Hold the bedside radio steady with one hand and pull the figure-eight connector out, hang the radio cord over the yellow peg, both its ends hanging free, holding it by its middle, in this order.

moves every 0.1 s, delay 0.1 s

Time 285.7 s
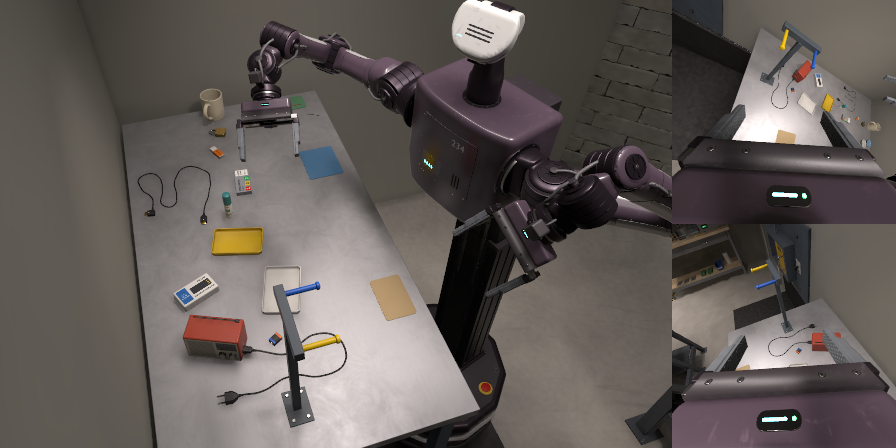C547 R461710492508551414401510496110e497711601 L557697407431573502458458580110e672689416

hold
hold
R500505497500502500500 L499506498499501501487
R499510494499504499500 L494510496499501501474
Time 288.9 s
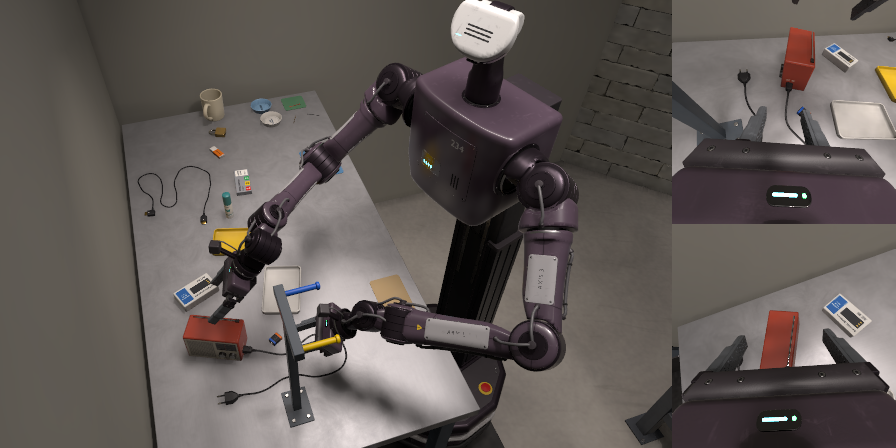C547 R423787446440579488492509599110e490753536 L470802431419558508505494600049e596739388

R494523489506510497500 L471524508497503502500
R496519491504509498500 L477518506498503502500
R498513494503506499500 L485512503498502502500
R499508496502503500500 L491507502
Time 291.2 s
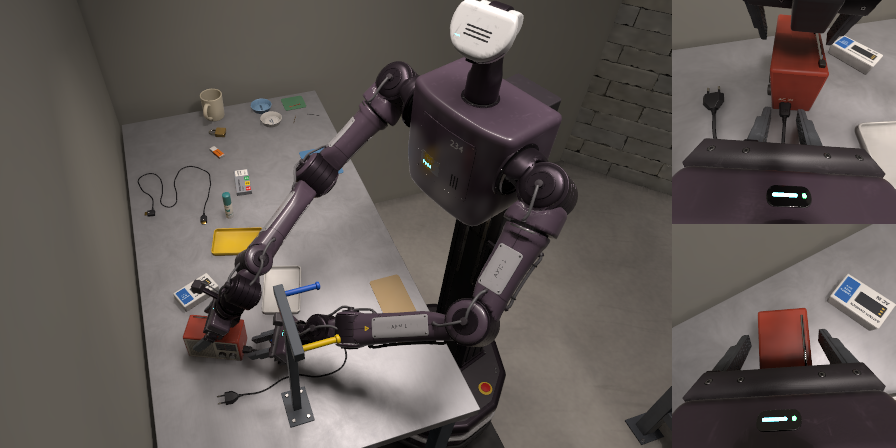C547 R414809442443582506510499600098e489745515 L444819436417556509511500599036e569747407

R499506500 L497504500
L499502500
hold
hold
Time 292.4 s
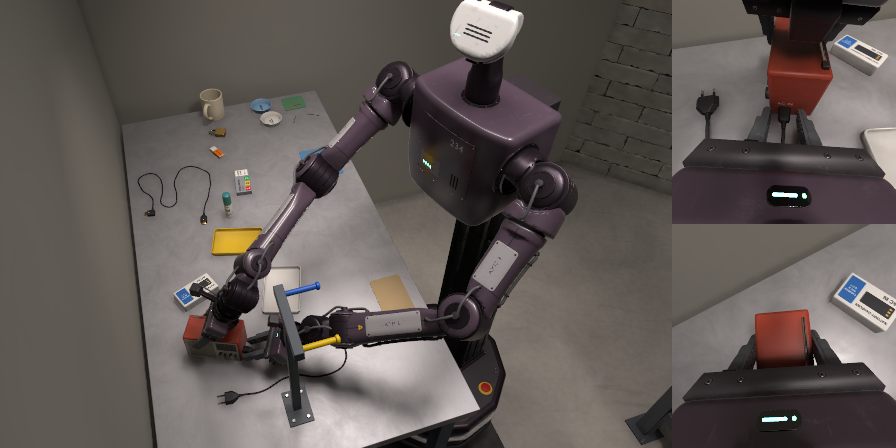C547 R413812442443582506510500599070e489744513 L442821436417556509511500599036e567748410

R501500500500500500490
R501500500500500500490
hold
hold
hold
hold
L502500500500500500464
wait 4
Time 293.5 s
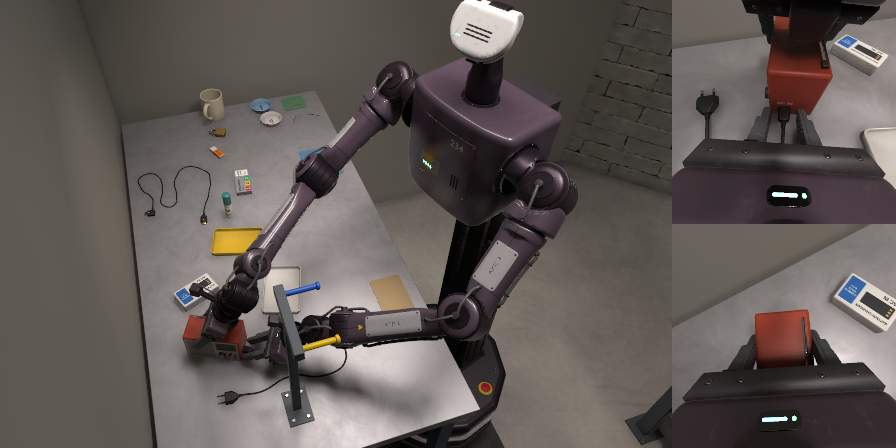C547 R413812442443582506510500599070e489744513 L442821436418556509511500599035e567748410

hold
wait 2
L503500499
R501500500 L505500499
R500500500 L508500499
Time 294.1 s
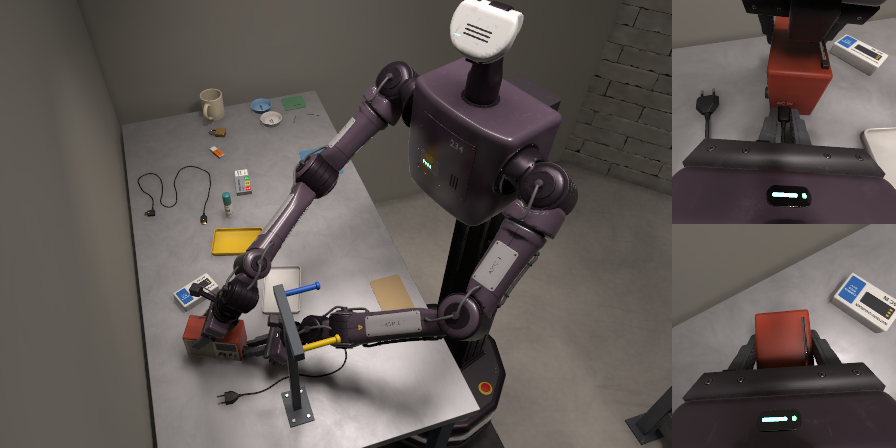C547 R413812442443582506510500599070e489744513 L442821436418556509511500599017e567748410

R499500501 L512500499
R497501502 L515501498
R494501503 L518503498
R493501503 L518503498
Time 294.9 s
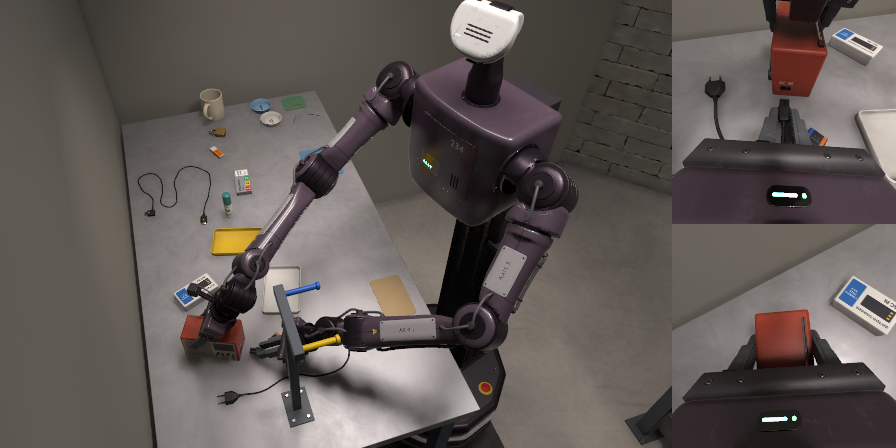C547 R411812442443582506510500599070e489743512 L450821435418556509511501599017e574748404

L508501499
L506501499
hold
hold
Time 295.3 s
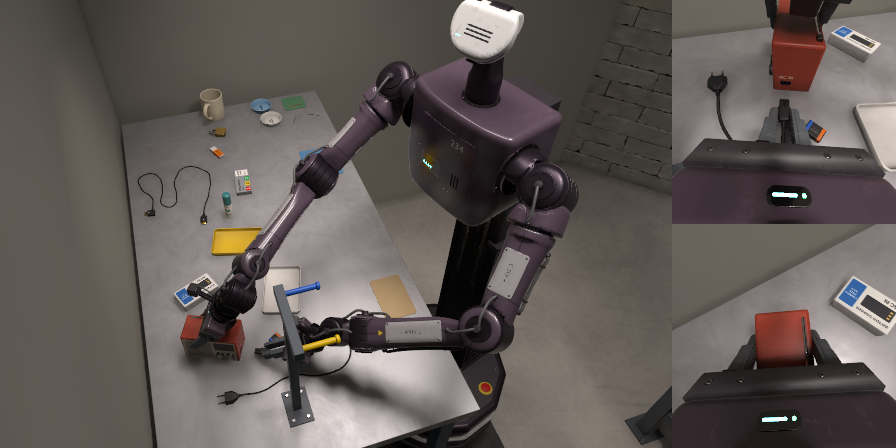C547 R411812442443582506510500599070e489743512 L453821435418556509511500599017e576748402

hold
L501502500
L501504500
L502506500
L502507500
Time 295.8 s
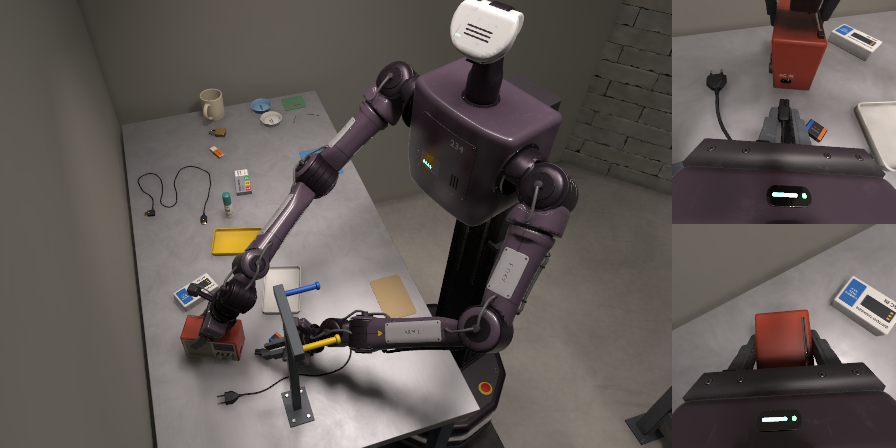C547 R411812442443582506510500599070e489743512 L453822435418556509511500599017e576748403

L501506500
R501500500500500500528 L501504500500500500516
L502502499
hold
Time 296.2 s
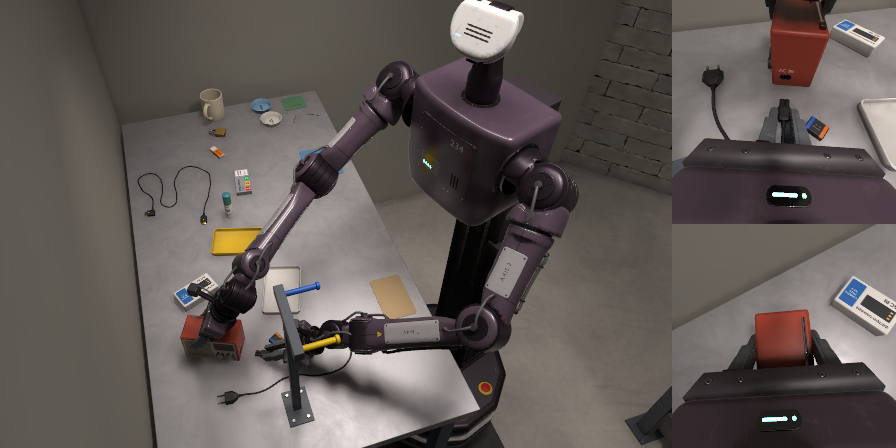C547 R411812442443582506510500599070e489743512 L453824435418556509511500599017e576749404

hold
hold
hold
hold
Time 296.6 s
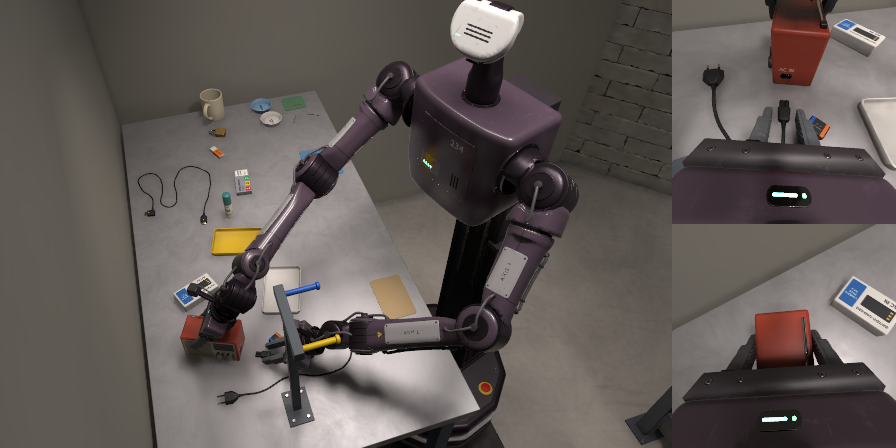C547 R411812442443582506510500599080e489743512 L453824435418556509511500599033e576749404

R502500500
R503499500
R503494500 L504495500
R504487500 L508489499
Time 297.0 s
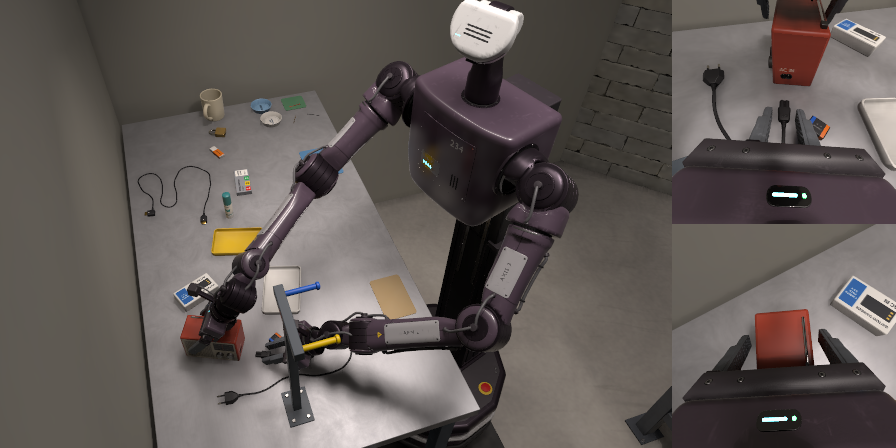C547 R411812442443582506510500599098e489743512 L453824435418556509511500599033e576749404

R507477500 L515482496
R510469499500499500500 L523479492
R516469500500497500500 L533481487
R522474501499494501500 L541484483
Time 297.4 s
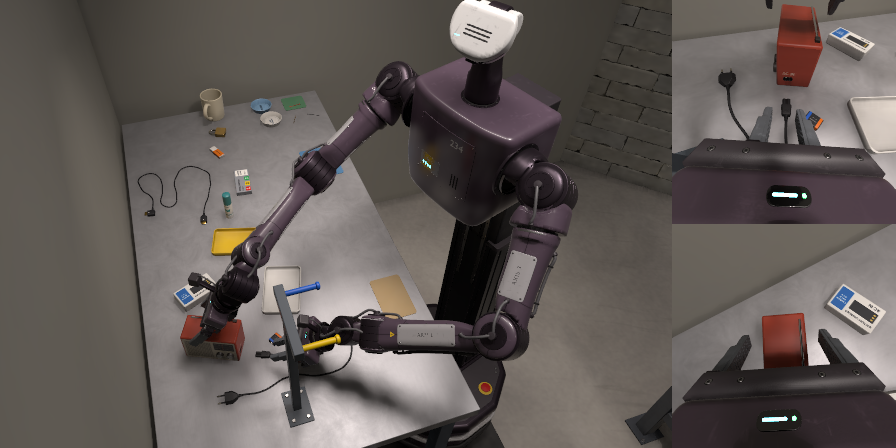C547 R414801442443582505509500600098e487744517 L461816432418556509511501599033e583746397

R529483502499490503500e505518530 L545488480
R536492502499487503500 L547490478
R541499503498484504500 L548491477
R543502503498483504500 L547491477
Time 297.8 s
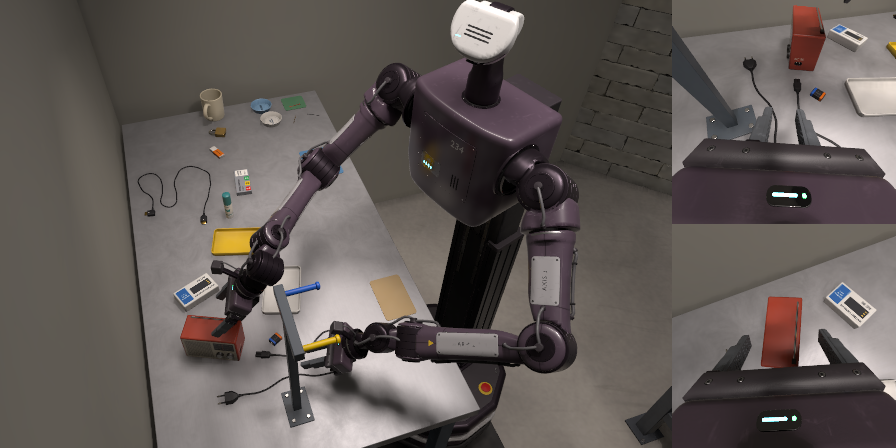C547 R428794443440579493492503600098e490751528 L481810423418556509511501599033e601739387

R545503503498482504500 L547491477500501500500
R545503502497482504490 L546490475500501500503
R545505502497482504500 L542488472
R546507500498482504479 L539486468
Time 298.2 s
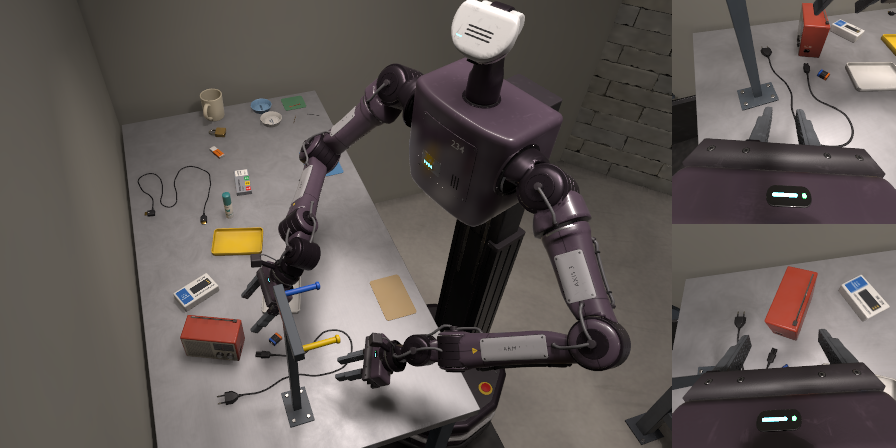C547 R448794445439574473465505593098e490753545 L502805413418556509512501599033e620728382

R547510498498482504500 L535484464
R548513497498482504485 L531482462501500500500
R549516497498482504500e486479515 L529480460
R549517497497482504488 L530480461500500499503
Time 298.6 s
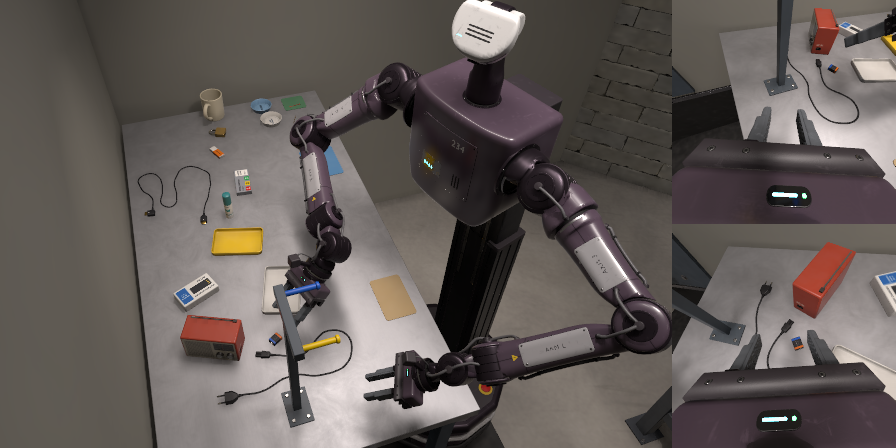C547 R468799445444569454440505580066e483745554 L517797397418556510512500599036e635715382

R549518498497482504500 L530480460
R548517499498483504489 L530481460
R549517498498483504500 L530482461
R549517497497482504497 L528482463
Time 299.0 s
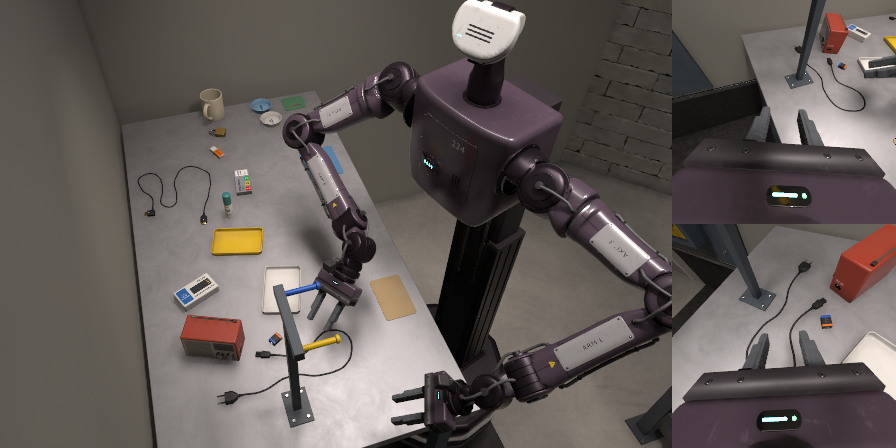C547 R490806444455564438420503560043e479740551 L530787379419557509512500599039e645702386

R545516497497484504500 L522486470501501500500
R540514498498486503500 L516490479
R530511499499489502500 L510495488500500500500
R520507499499493502500 L504499495
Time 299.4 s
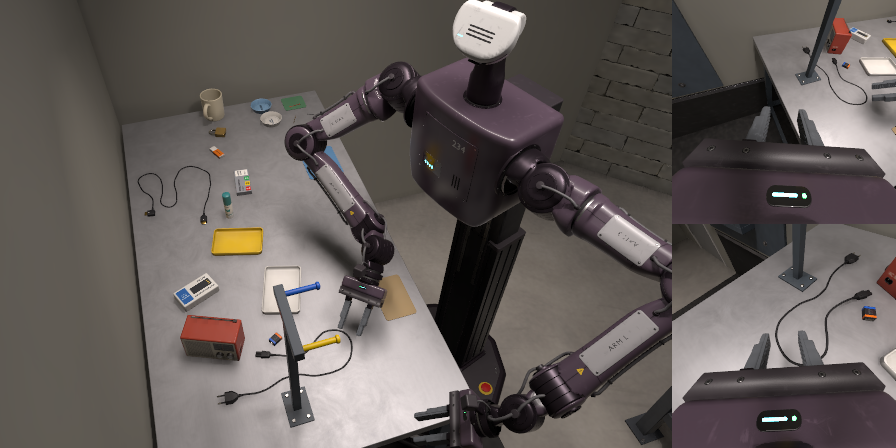C547 R508812443468560427408500540040e480742545 L539781367419557510513500599039e650696389

R510503499499497501500
L501501499
hold
R501501500
R501501499500500500497
R500503497
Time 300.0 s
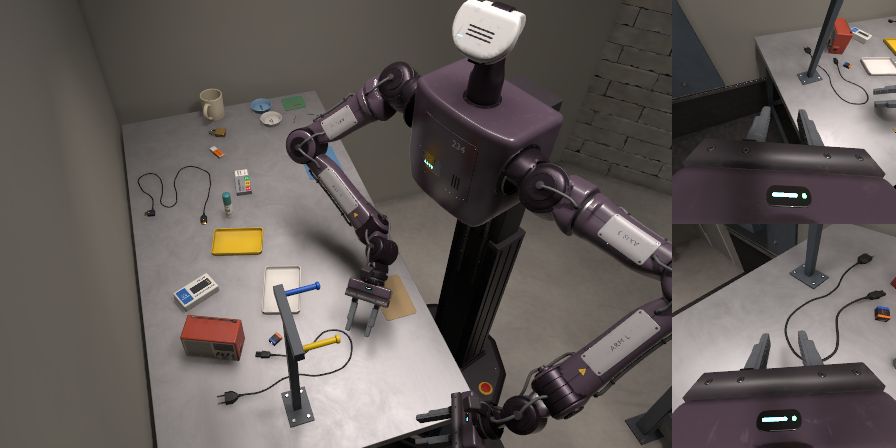C547 R512813443471559425407500536040e481744544 L539781367419557510512500599039e651696389

R499506493
R497511488
R495514484
R494515483500500500497
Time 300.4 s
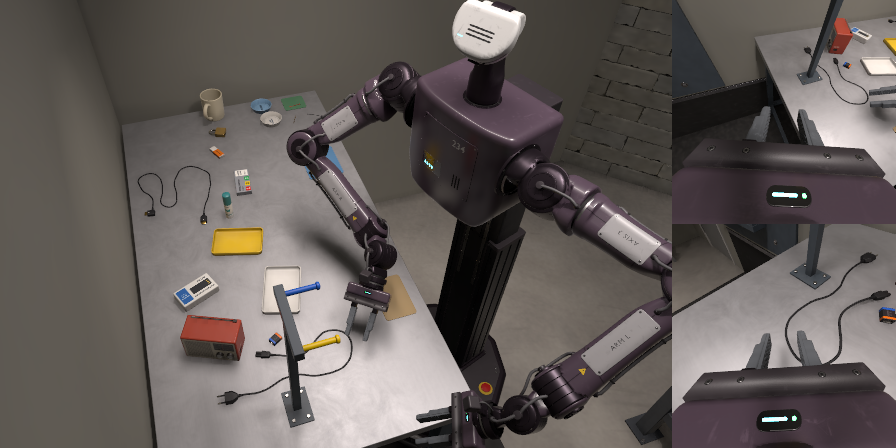C547 R510816440471559425407500536037e482745542 L539781367419557510512500599039e651696389

R494515485
R496513489500500500497
R498511493
R500510495500500500497
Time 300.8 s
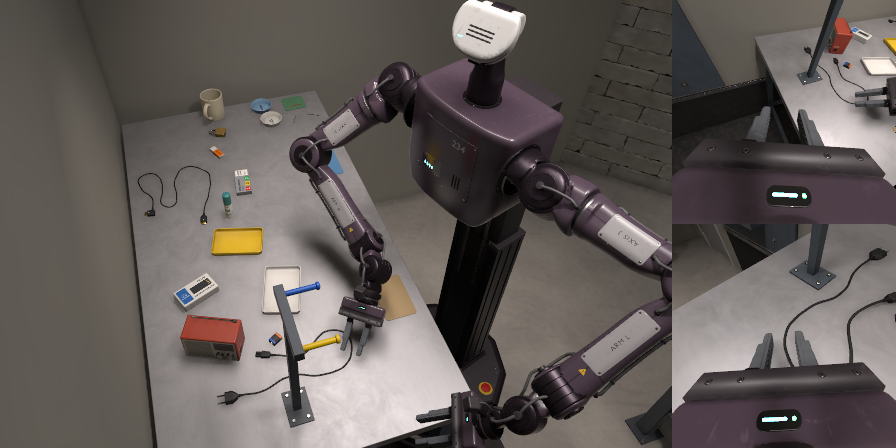C547 R507823433471559425407500536031e484747537 L539781367419557510512500599039e651695389

R500508496
R500506498500500500497
R501504499
R502502499500499500497
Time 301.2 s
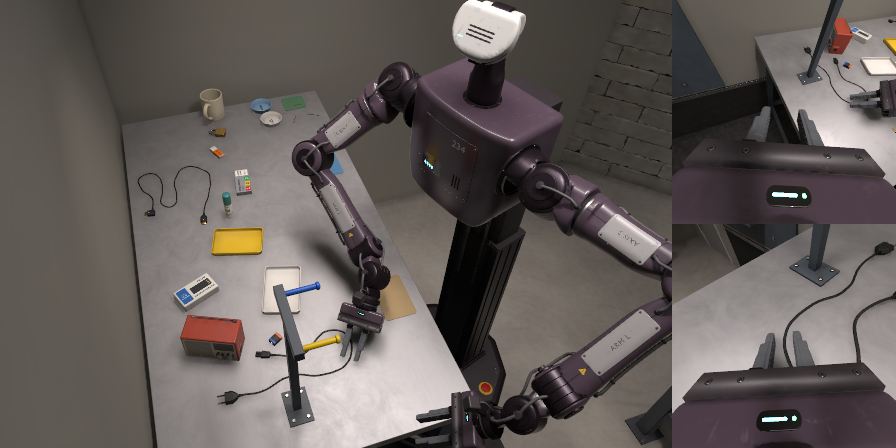C547 R507825432471559425407500536025e485748536 L539781367419557510512500599039e651695389

hold
R501501499500500500497
hold
R501501499500500500497
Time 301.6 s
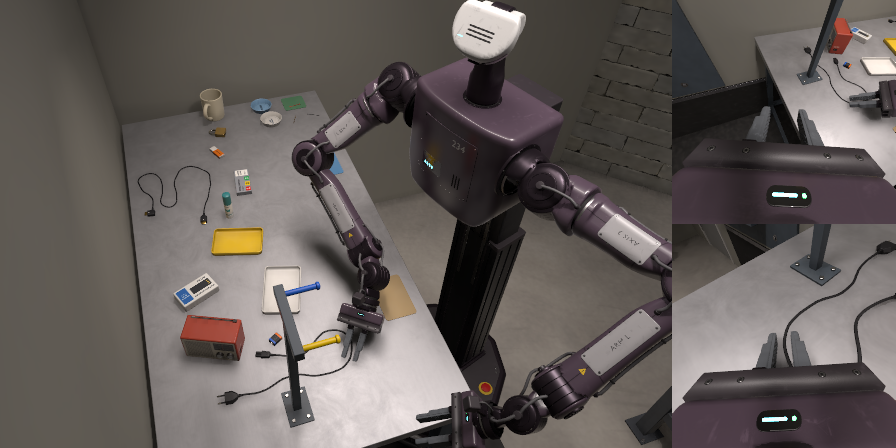C547 R507826432471559424407500536019e485748536 L539781367419557510512500599039e651695389

hold
R501501500500500501497
hold
R501501499501500500497
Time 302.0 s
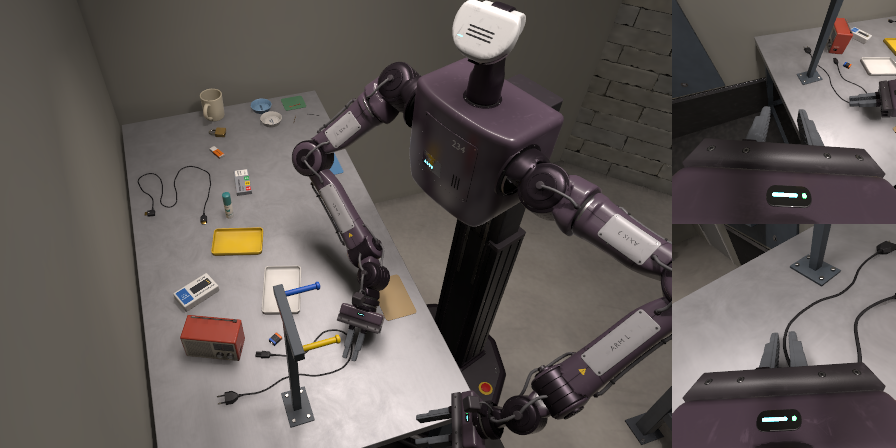C547 R507826432471559424407500536013e485748536 L539781367419557510512500599039e651696389

hold
R501501500500500500497
hold
R502501499500500500497
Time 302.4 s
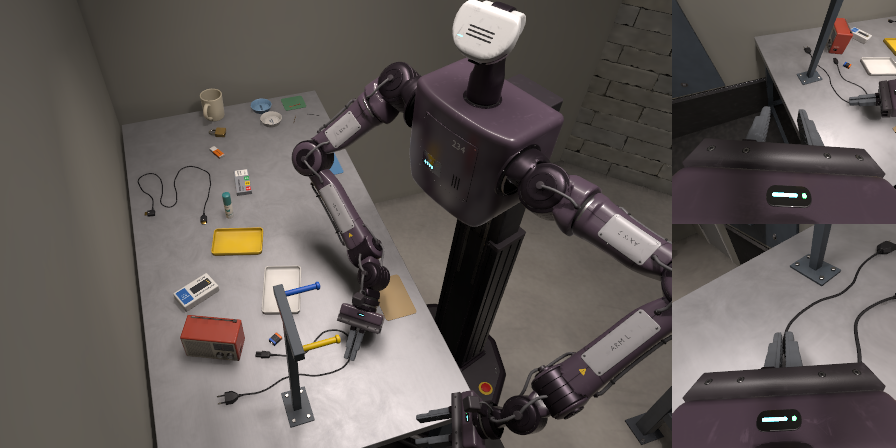C547 R507826432471559425407500536004e485748536 L539781367419557510512500599039e651696389

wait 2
R501501500
hold
R501501500500500500507
hold
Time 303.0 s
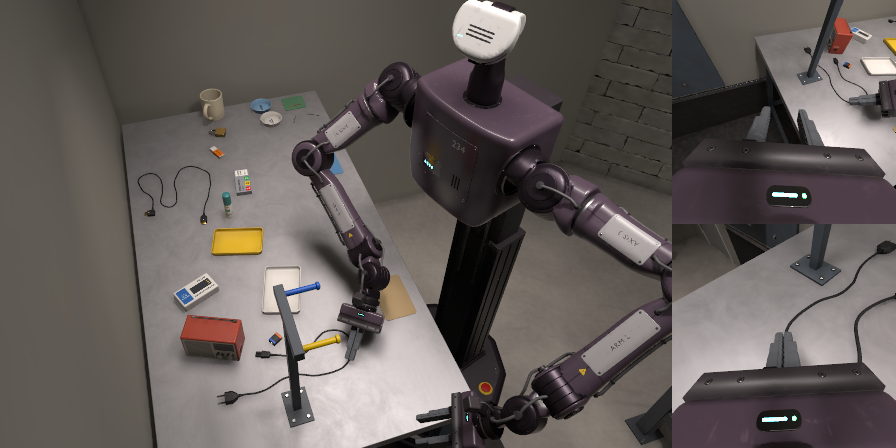C547 R507826432471559425407500536001e485748536 L539781367419557510512500599039e651696389

hold
hold
hold
R501501499500500500507
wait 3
R501496499
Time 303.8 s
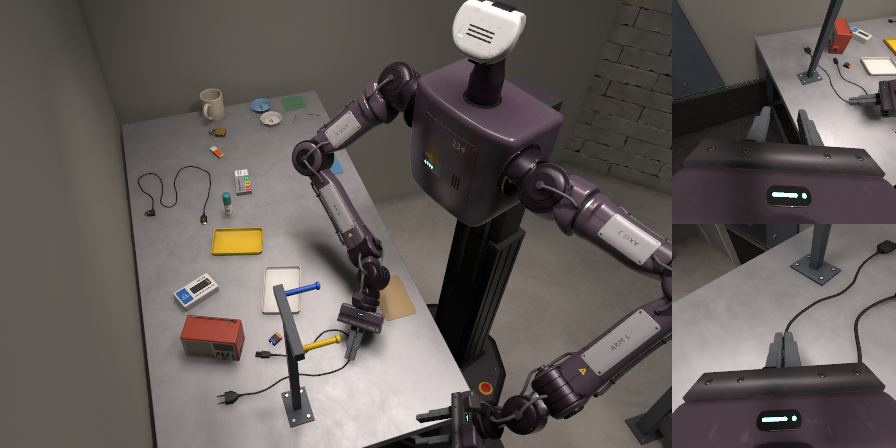C547 R507826432471559425407500536002e485748536 L539781367419557510512500599039e651696389

R501491500
R501483500
R501477500500499501500
R502469500
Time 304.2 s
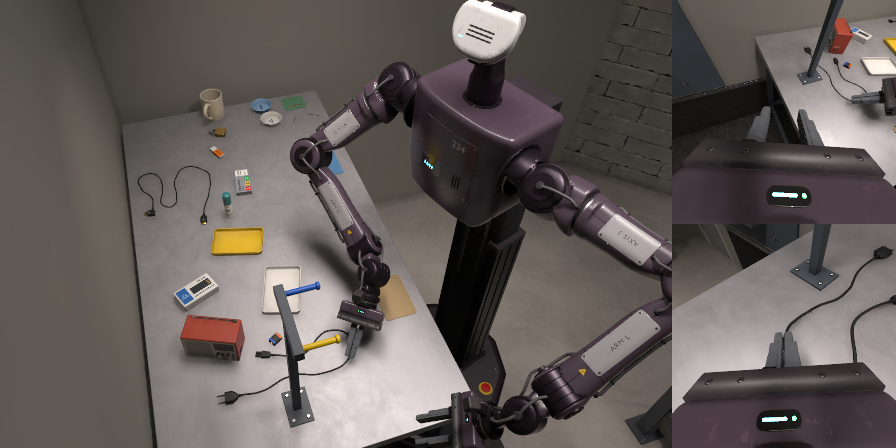C547 R507821432472559425407500536002e484747538 L539781367419557510512500599039e651696389

R502463500500499500500
R502456499500498500500
R502452499
R503450500500498500500
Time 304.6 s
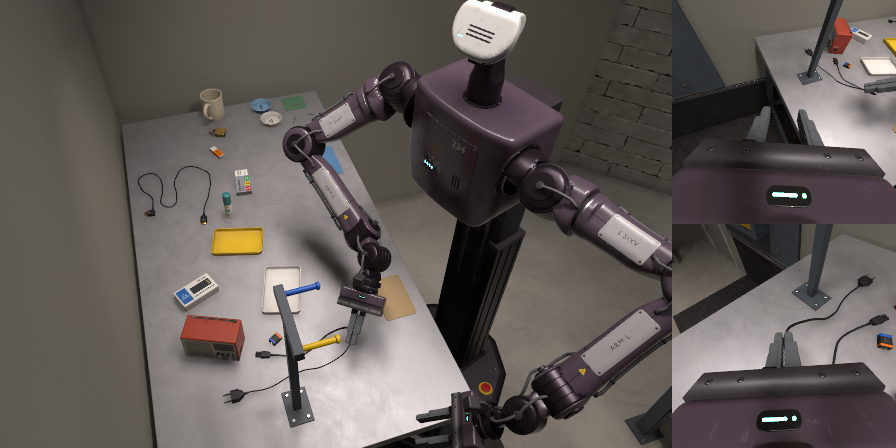C547 R507804432473559424406500533002e479740542 L539781367419557510512500599039e651696389

R503450500500498500500
R502450500500498500500
R503450499500498500500
R504451499500498500500
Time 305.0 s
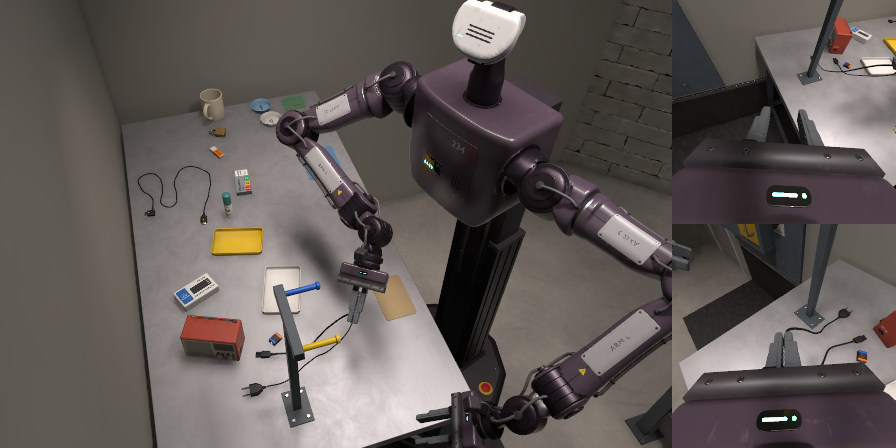C547 R508782432475559423405500531002e475734547 L539781367419557510512500599039e651696389

R503453500500497500500
R503454500500497500500e495492496
R504455500500498500500e490479483
R504454498501498500500e488474476
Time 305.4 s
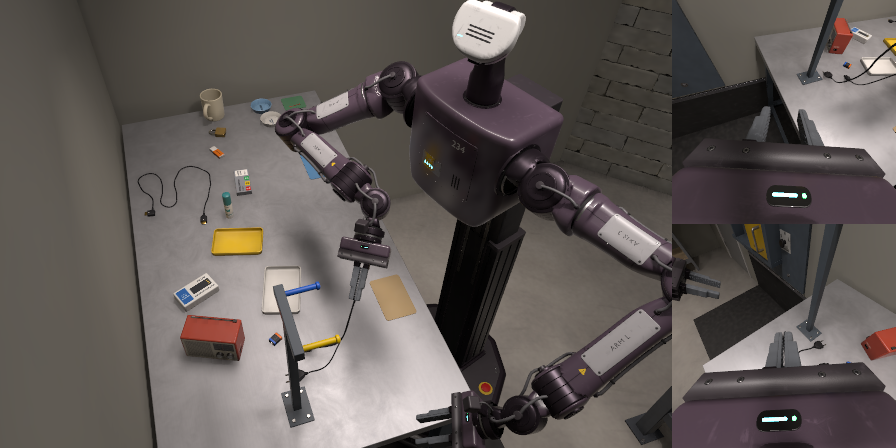C547 R508757433479557421404500526002e473730541 L539781367419557510512500599039e651696389

R504453496501498500500e488467475
R504452494501498500500e486450481
R505451492501497501500e486437491
R507452488501497500500e491434498
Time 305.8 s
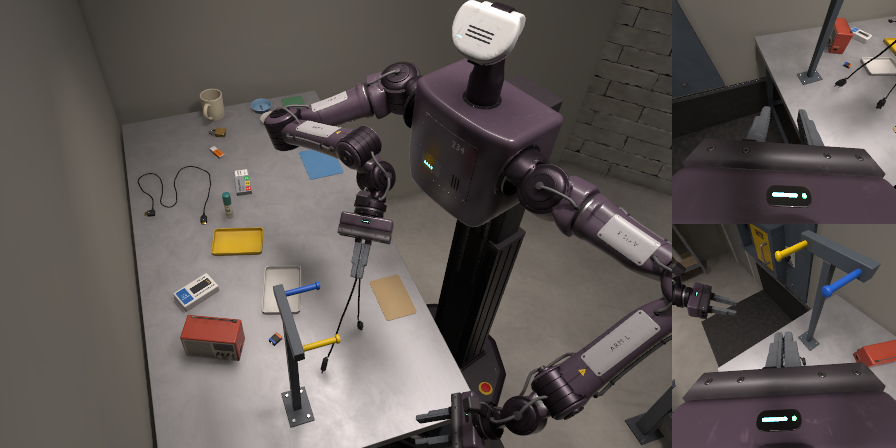C547 R508738431481557420403500524002e469717530 L539781367419557510512500599039e651696389

R508455484501497500500e497438503
R510459479500496500500e502447505
R512465473500496500500e505457503
R512474468500496500500e506476495
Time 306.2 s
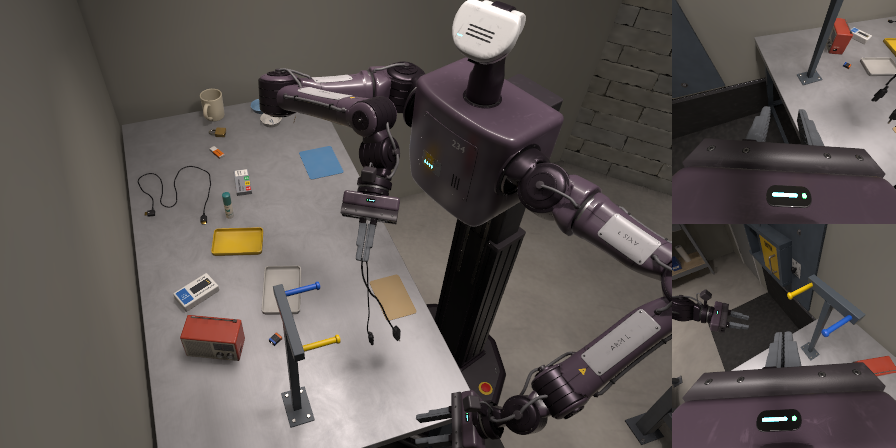C547 R511718425484558420402499519002e469687523 L539781367419557510512500599039e651695389

R511481464499495500500e505492490
R511490462499495500500
R509497463499496500500
R507502467499497500500
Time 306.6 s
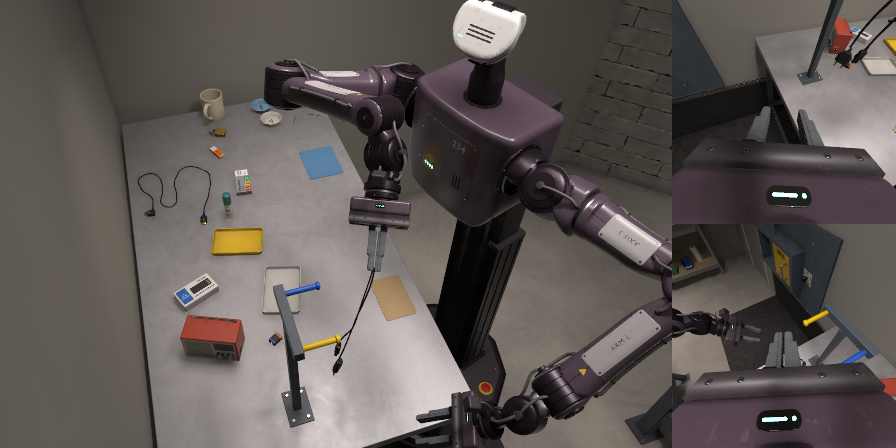C547 R515709409490558419401499512002e473679514 L539781367419557510512500599039e651695389

R505504473499498500500
R503504480500498500500
R501504486
R501503492
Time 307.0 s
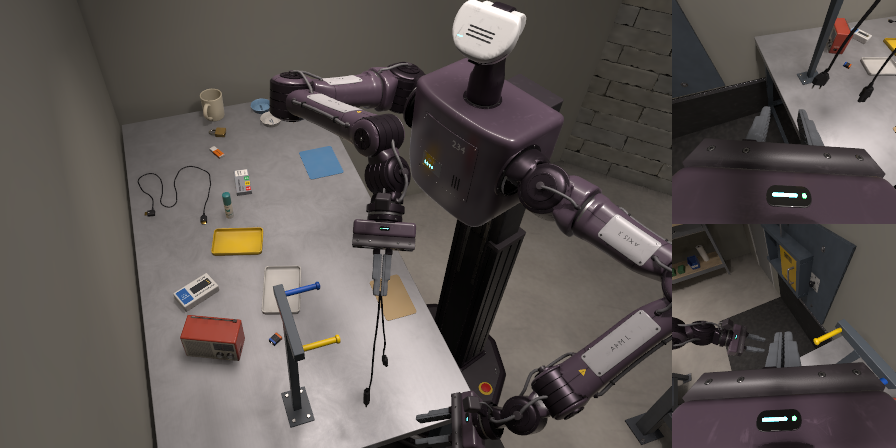C547 R517710397493558419400500508002e477680506 L539781367419557510512500599039e651695389

R502502497499500501500
hold
R502500500
hold
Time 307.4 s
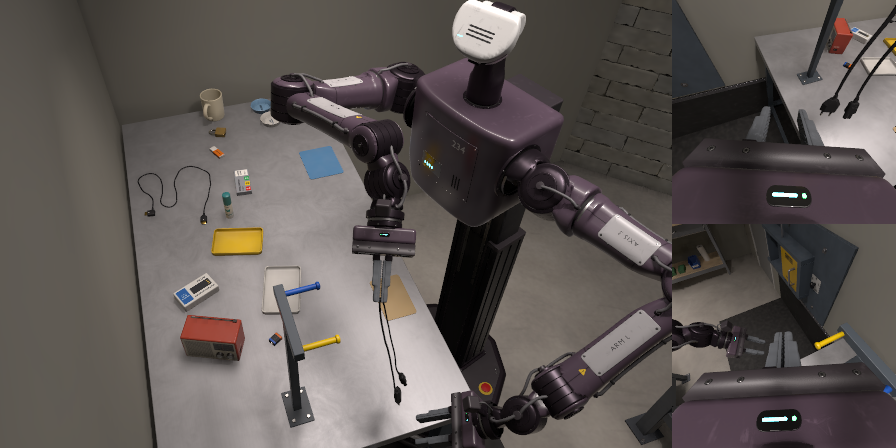C547 R517710395493557418400499508002e477681505 L539781367419557510512500599039e651695389

hold
hold
hold
hold
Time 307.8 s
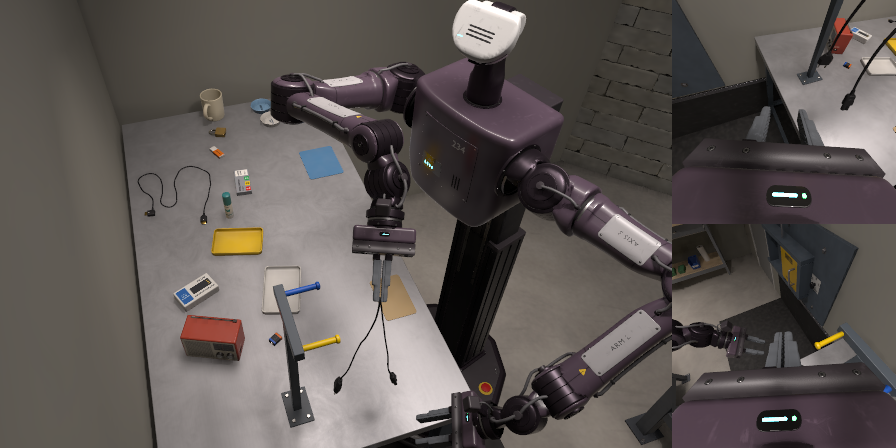C547 R517710395493557418400499508002e477681505 L539781367419557510512500599039e651695389

hold
hold
hold
hold
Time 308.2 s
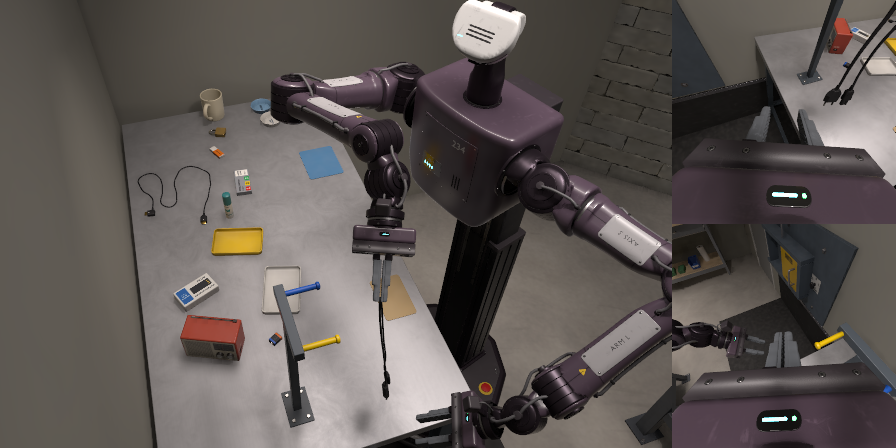C547 R517710395493557418400499508002e477681505 L539781367419557510512500599039e651695389

hold
hold
hold
hold
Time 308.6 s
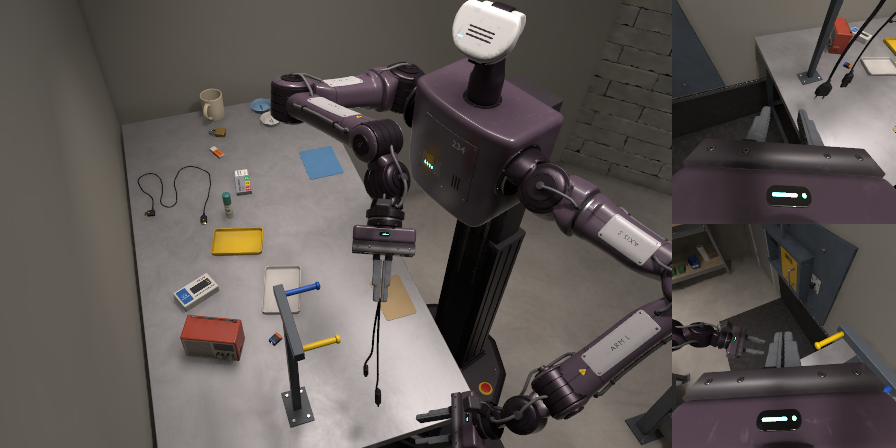C547 R517710395493557418400499508002e477681505 L539781367419557510512500599039e651695389

hold
hold
hold
hold
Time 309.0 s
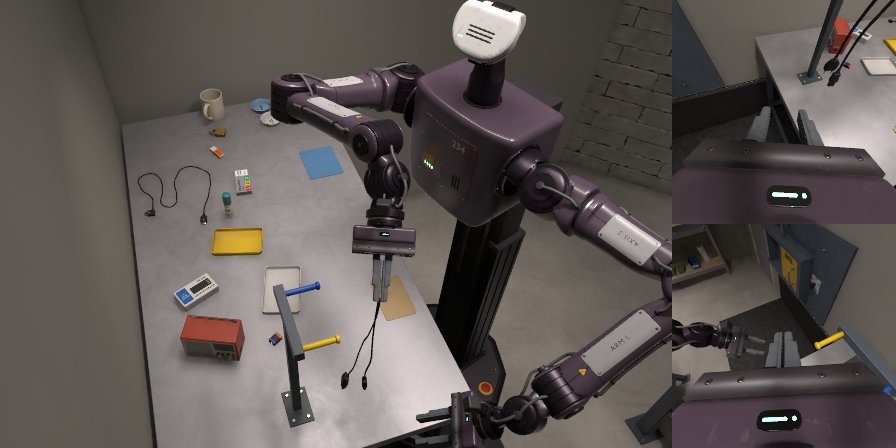C547 R517710395493557418400499508002e477681505 L539781367419557510512500599039e651695389

hold
hold
hold
hold
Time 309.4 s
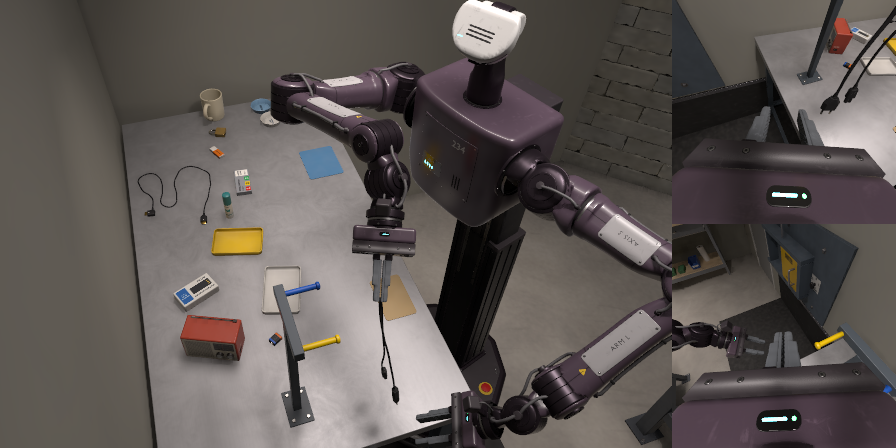C547 R517710395493557418400499508002e477681505 L539781367419557510512500599039e651695389

hold
hold
hold
hold
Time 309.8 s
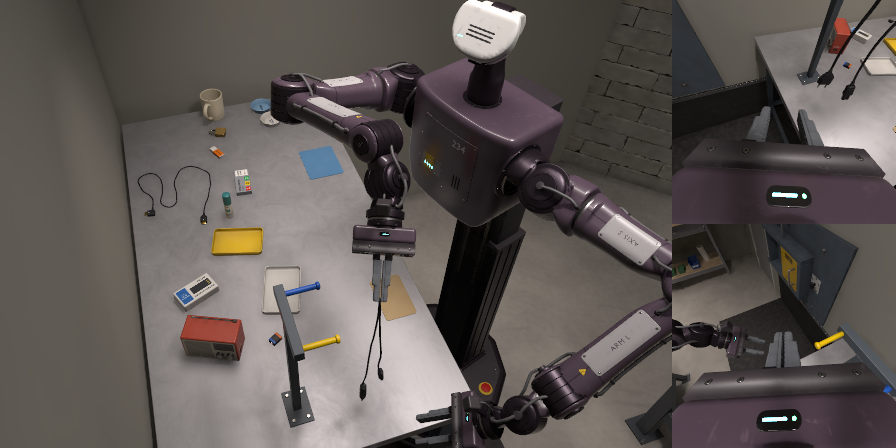C547 R517710395493557418400499508002e477681505 L539781367419557510512500599039e651695389

hold
hold
hold
hold
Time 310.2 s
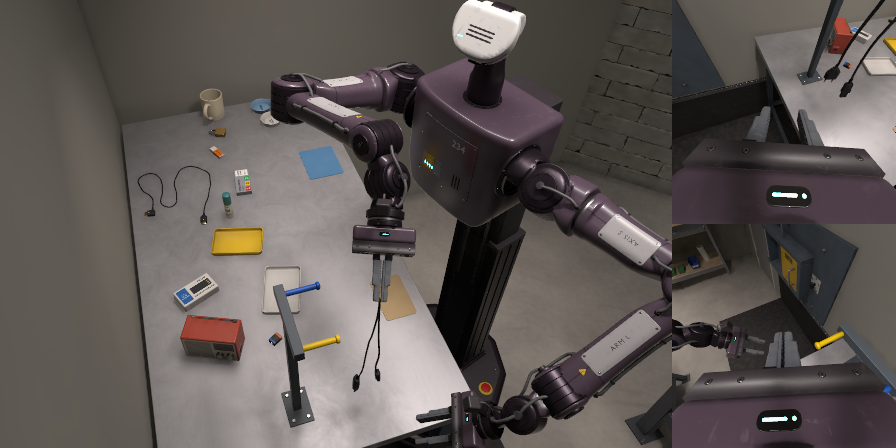C547 R517710395493557418400499508002e477681505 L539781367419557510512500599039e651695389

hold
hold
hold
hold
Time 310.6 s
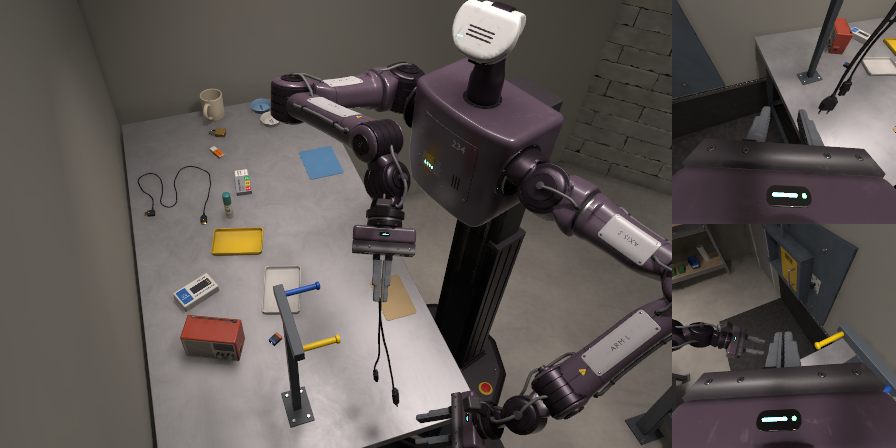C547 R517710395493557418400499508002e477681505 L539781367419557510512500599039e651695389

hold
hold
hold
hold
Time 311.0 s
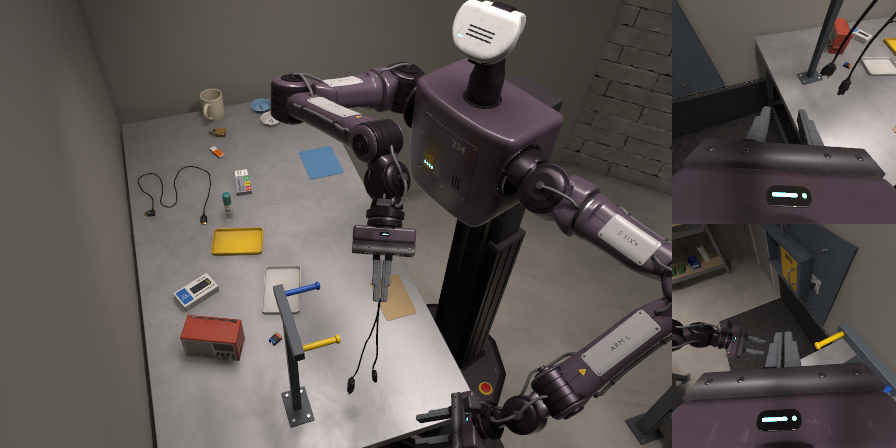C547 R517710395493557418400499508002e477681505 L539781367419557510512500599039e651695389

hold
hold
hold
hold
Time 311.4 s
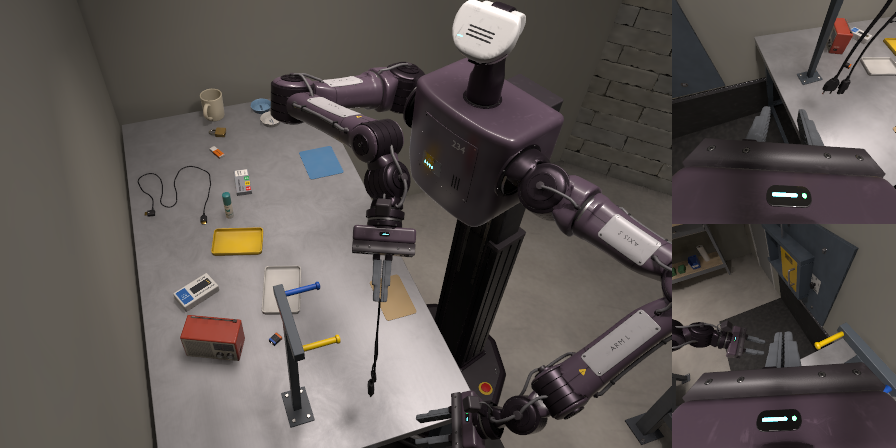C547 R517710395493557418400499508002e477681505 L539781367419557510512500599039e651695389

hold
hold
hold
hold
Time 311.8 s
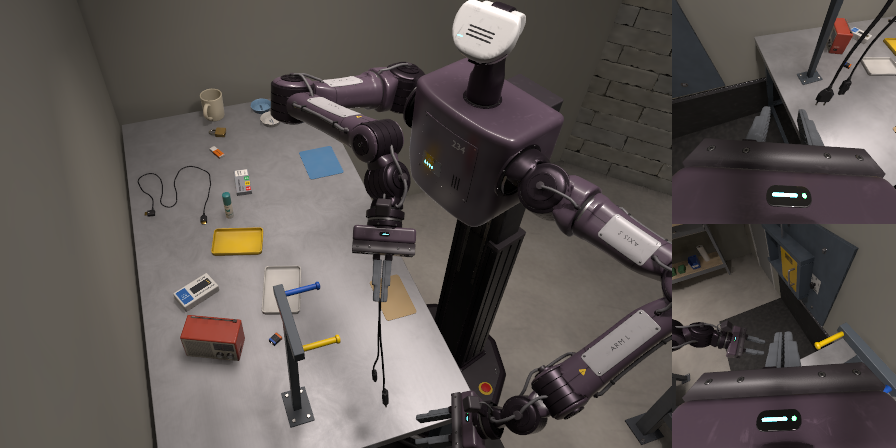C547 R517710395493557418400499508002e477681505 L539781367419557510512500599039e651695389

hold
hold
hold
hold
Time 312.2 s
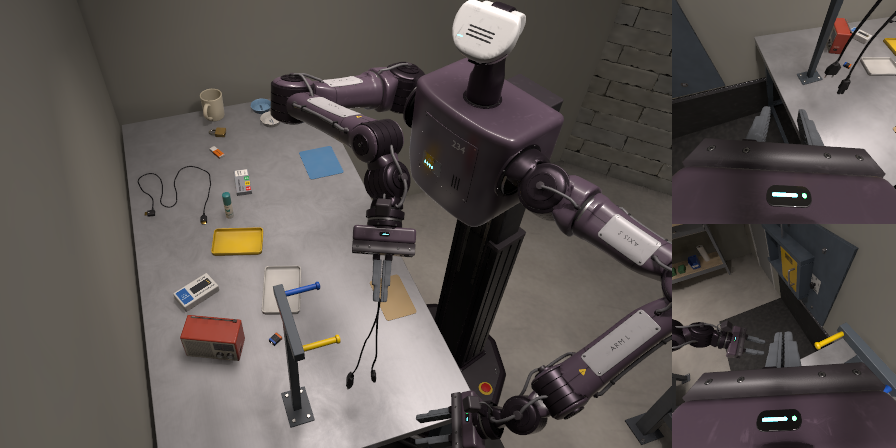C547 R517710395493557418400499508002e477681505 L539781367419557510512500599039e651695389

hold
hold
hold
hold
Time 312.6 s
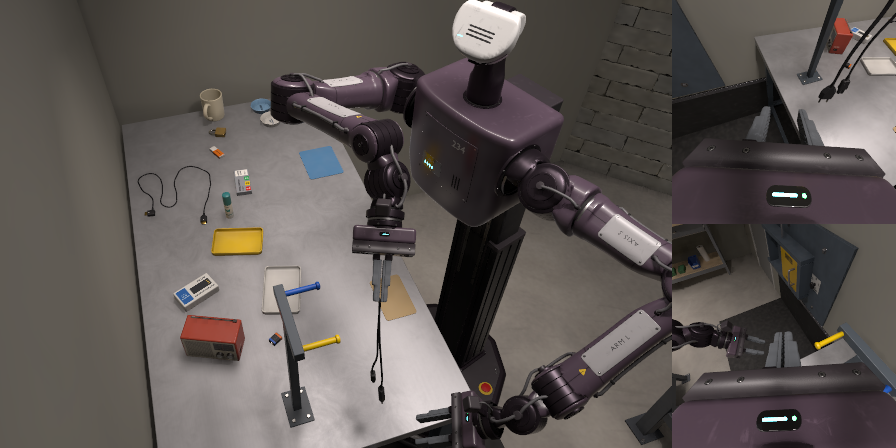C547 R517710395493557418400499508002e477681505 L539781367419557510512500599039e651695389

hold
hold
hold
hold
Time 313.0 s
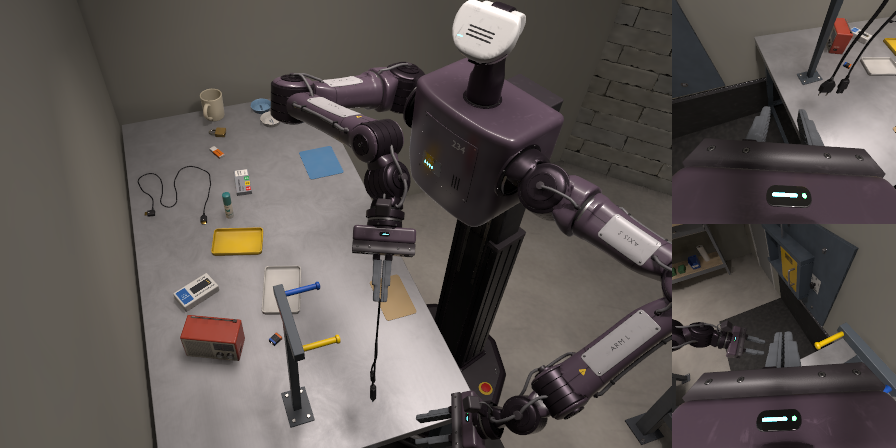C547 R517710395493557418400499508002e477681505 L539781367419557510512500599039e651695389

hold
hold
hold
hold
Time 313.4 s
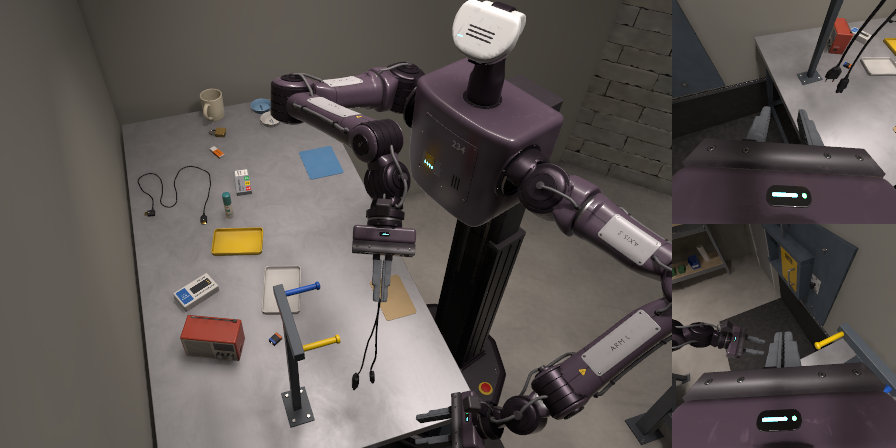C547 R517710395493557418400499508002e477681505 L539781367419557510512500599039e651695389

hold
hold
hold
hold
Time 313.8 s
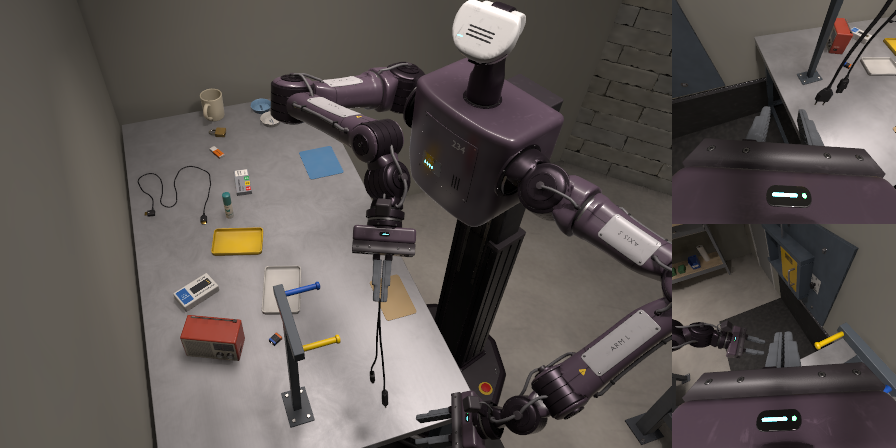C547 R517710395493557418400499508002e477681505 L539781367419557510512500599039e651695389

hold
hold
hold
hold
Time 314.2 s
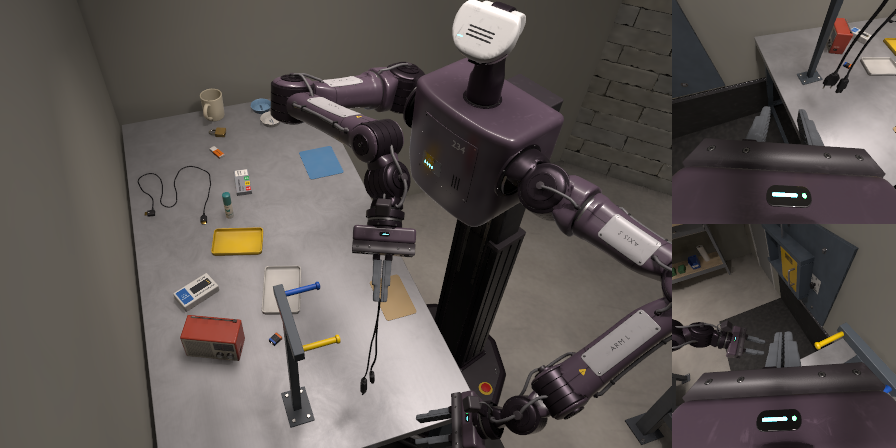C547 R517710395493557418400499508002e477681505 L539781367419557510512500599039e651695389

hold
hold
hold
hold
